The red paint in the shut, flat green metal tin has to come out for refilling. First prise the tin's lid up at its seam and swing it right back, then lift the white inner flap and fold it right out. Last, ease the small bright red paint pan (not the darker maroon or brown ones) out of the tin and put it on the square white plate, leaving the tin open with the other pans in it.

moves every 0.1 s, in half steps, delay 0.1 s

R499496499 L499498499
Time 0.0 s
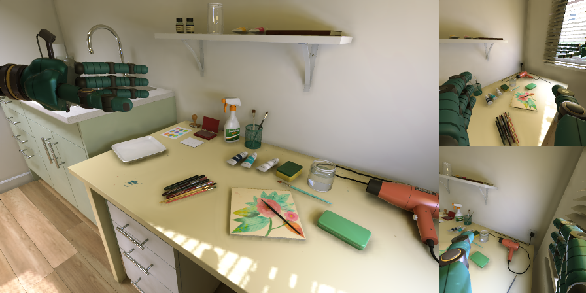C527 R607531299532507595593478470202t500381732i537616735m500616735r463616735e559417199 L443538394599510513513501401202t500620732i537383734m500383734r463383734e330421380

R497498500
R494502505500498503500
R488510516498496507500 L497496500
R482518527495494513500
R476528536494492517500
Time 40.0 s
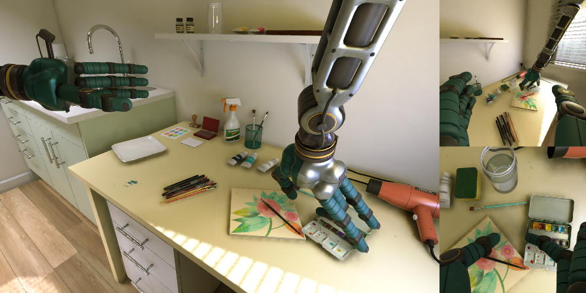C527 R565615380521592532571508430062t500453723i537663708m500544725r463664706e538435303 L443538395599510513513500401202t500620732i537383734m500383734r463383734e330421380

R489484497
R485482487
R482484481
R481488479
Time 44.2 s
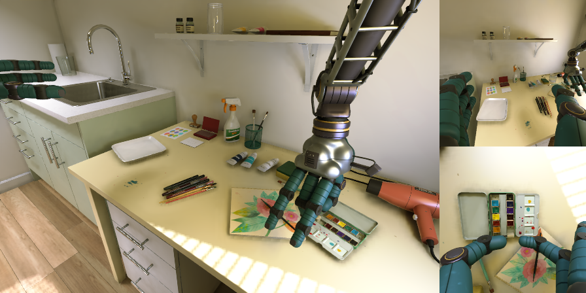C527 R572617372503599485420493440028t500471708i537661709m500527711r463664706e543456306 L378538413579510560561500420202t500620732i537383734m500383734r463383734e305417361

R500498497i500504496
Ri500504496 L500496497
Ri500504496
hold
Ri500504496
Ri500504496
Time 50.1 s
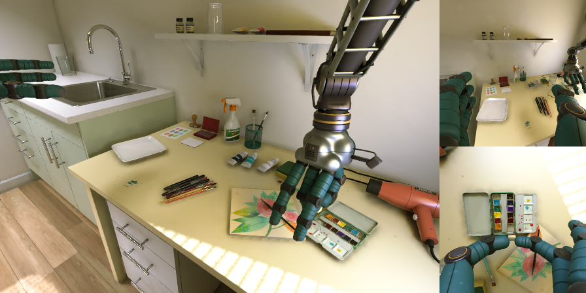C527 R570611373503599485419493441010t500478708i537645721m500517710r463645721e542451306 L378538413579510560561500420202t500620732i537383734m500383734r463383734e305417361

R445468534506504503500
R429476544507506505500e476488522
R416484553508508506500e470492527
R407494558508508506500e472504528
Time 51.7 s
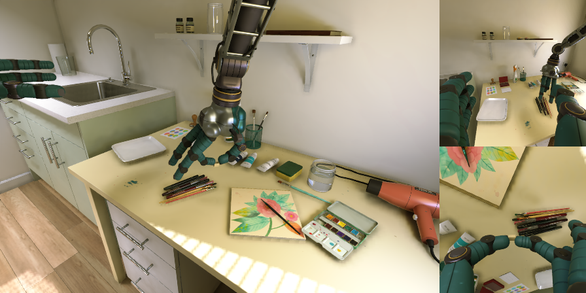C527 R491606424487598515407493463010t500478708i537645721m500517710r463645721e516450326 L378538413579510560561500420202t500620732i537383734m500383734r463383734e305417360

R404496561515508508500
R404496561514508506500
R404496561514510506500
R402498559514510506500
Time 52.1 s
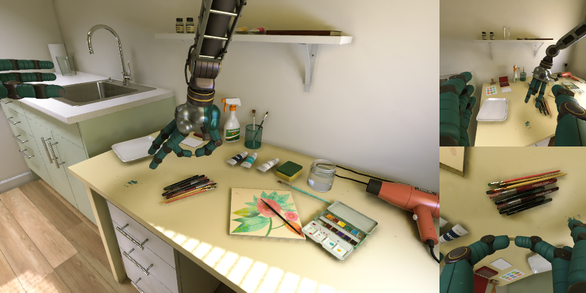C527 R470606438483596524405491469010t500478708i537645721m500517710r463645721e504453333 L378538413579510560561500421202t500620732i537383734m500383734r463383734e305417361

R404498561517508506500
R404498561517508506500
R404496561515510505500
R404496561514510506500
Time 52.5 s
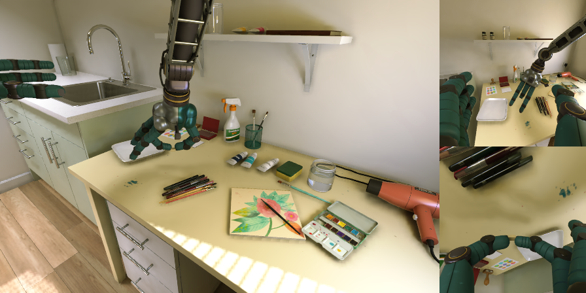C527 R448606452481592533404489476010t500478708i537645721m500517710r463645721e490458339 L378538413579510560561500421202t500620732i537383734m500383734r463383734e305417361

R404498561514510506500
R408500560515508505500
R411500557515508505500
R423506549514506503500
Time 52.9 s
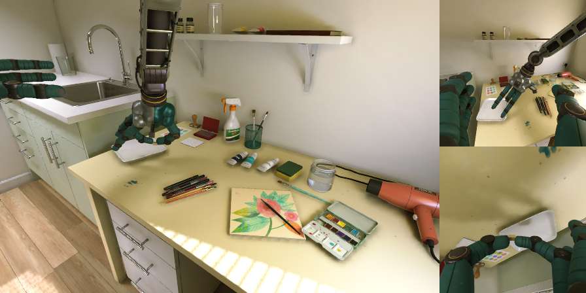C527 R427607465479589542403486482010t500478708i537645721m500517710r463645721e473466343 L378538413579510560561500421202t500620732i537383734m500383734r463383734e305417361

R434514541510504502500 L502496496501500499500
R448522532508504500500
R459526526
R468526521506500500500 L500496497500500500500
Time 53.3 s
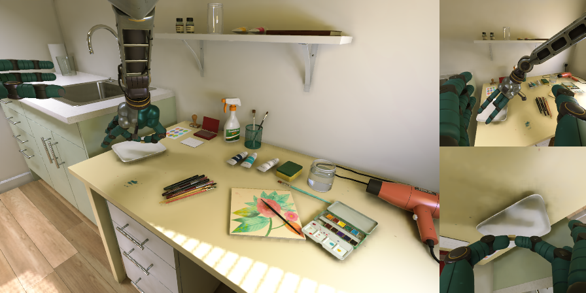C527 R412611474480587546402485485010t500478708i537645721m500517710r463645721e461478345 L378538413579509561561501421202t500620732i537383734m500383734r463383734e305417361

R475522517
R485516511
R491508505
R497502500
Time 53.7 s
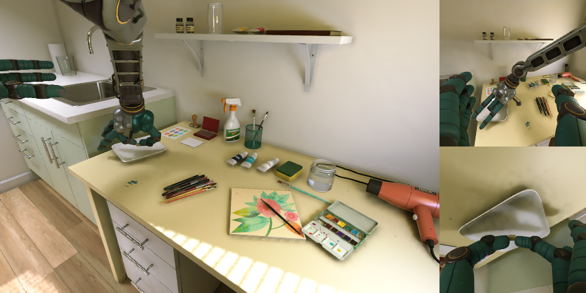C527 R407617478480586546402485484010t500478708i537645721m500517710r463645721e455487344 L378538413579510561561500421202t500620732i537383734m500383734r463383734e305417361

hold
hold
hold
hold
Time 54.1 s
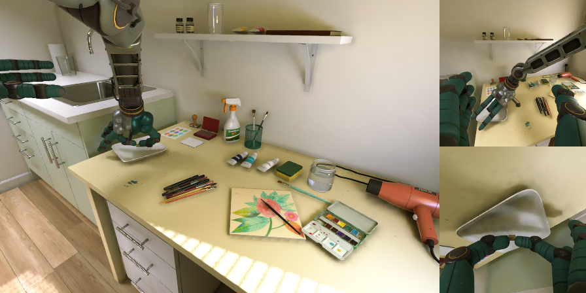C527 R407617478480586547402485484010t500478708i537645721m500517710r463645721e455487344 L378538413579510561561500421202t500620732i537383734m500383734r463383734e305417361

hold
R500492497
hold
hold
hold
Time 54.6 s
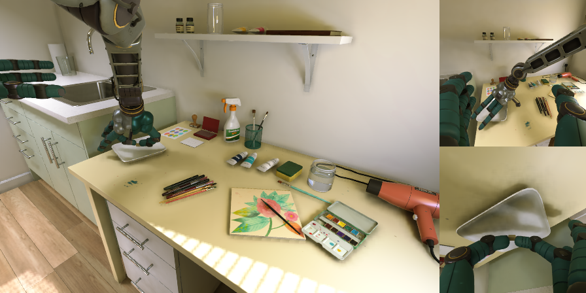C527 R407617478480586547402485484010t500478708i537645721m500517710r463645721e455487344 L378538413579510561561500421202t500620732i537383734m500383734r463383734e305417361

R502496496
R502500496
R502504496
R499506496
R499506496
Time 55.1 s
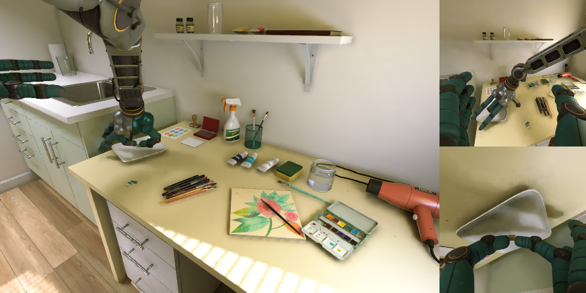C527 R407618478480586547402485484010t500478708i537645721m500517710r463645721e455489344 L378538413579510561561500421202t500620732i537383734m500383734r463383734e305417361

R499504493
R500502492
R502500487
R502502485
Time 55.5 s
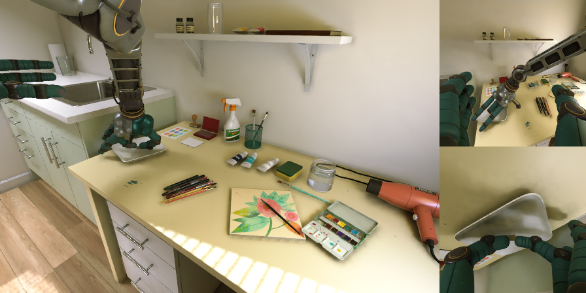C527 R407620477480586547402485484010t500478708i537645721m500517710r463645721e455489344 L378538413579510561561500421202t500620732i537383734m500383734r463383734e305417361

R502500487
R501502486
R501502486
R499502487
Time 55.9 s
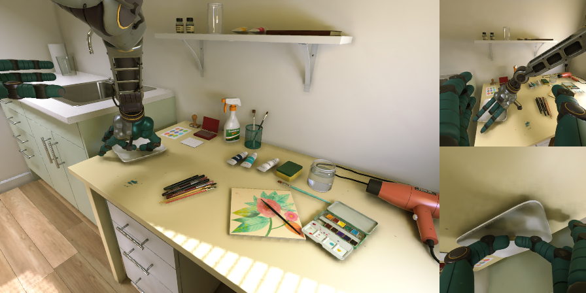C527 R407622475480586548402485484011t500478708i537645721m500517710r463645721e456487344 L378538413579509561561500421202t500620732i537383734m500383734r463383734e305417361

R501502489
R502502490
R500504492
R499502493
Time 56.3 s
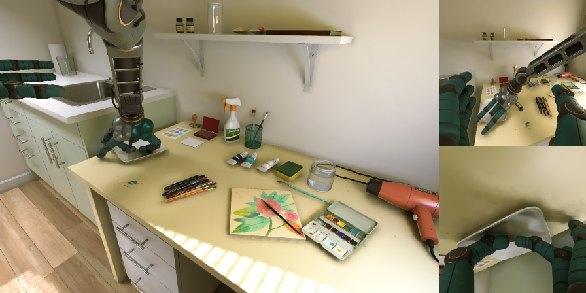C527 R408623474480585548402485484011t500478708i537645721m500517710r463645721e457487344 L378538413579510561561500421202t500620732i537383734m500383734r463383734e305417361

R500494497
R500494497
hold
hold
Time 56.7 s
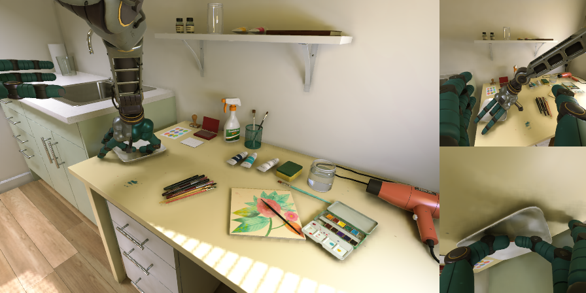C527 R408623474480586547402485484011t500478708i537645721m500517710r463645721e457487344 L378538413579510561561500421202t500620732i537383734m500383734r463383734e305417361

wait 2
Rm500498499
R499496496m500499500
Rt500499500m500501500
Rt500498500m500502500
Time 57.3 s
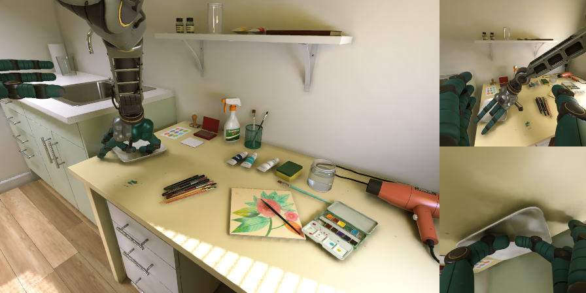C527 R407623474480586547402485484011t500478708i537645721m500517711r463645721e457487344 L378538413579510561561500421202t500620732i537383734m500383734r463383734e305417361

Rt500497500m500503500
Rt500496500m500503500
Rt500493501i500503498m500506500r500503498
Rt500488501i500511492m500510500r500511492
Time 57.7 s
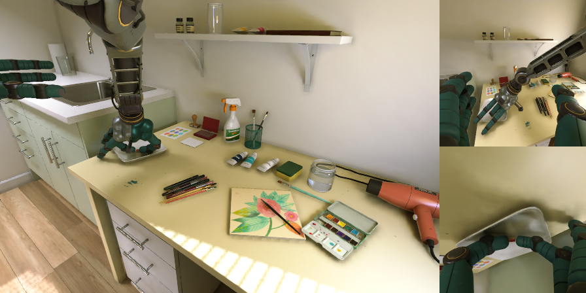C527 R407623474480586547402485484018t500475707i537645721m500521711r463646721e457487344 L378538413579510561561500421202t500620732i537383734m500383734r463383734e305417361

Rt500487501i500514490r500514490
Rt500489501i500514490r500513490
Rt500492502i500509493r500509493
Rt500495502i500505496r500505495
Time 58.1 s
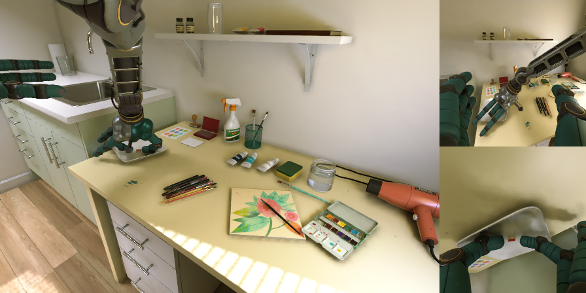C527 R407623474480586547402486484037t500464707i537662709m500529711r463661710e456486344 L378538413579510561561500421202t500620732i537383734m500383734r463383734e305417361

Ri500502498r500503497
Rt500498502
hold
Rt500500502i500504496
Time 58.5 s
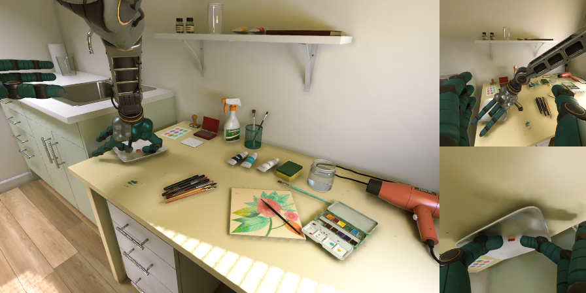C527 R407623474480586547402486484038t500463708i537660710m500530711r463663707e456486344 L378538413579510561561500421202t500620732i537383734m500383734r463383734e305417361

hold
Rt500501502
R499498496t500501501
R499498496t500501501
R499496496t500501501
R499492496t500501501
R499486496t500502500
